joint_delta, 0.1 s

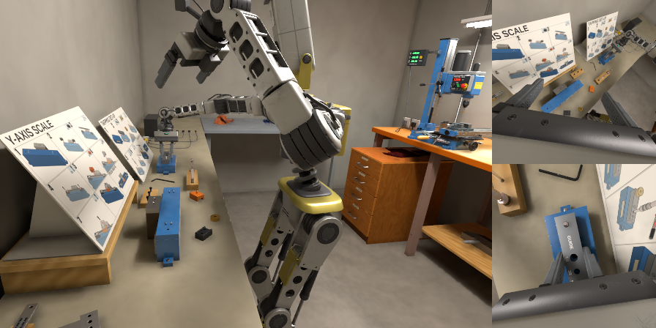R joints 77 61 -90 47 -67 82 -105, 481 -488 59, 2 35 -94, 100 -5 0, 34. L joints 92 57 -41 105 -71 90 6, 424 188 452, 41 -62 -67, -79 -60 8, 110. Torso joints 447. Base. Camera 449 893 480, -25 -92 -32, -97 24 5

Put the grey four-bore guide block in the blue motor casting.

R494495501490503498494466 B500500500
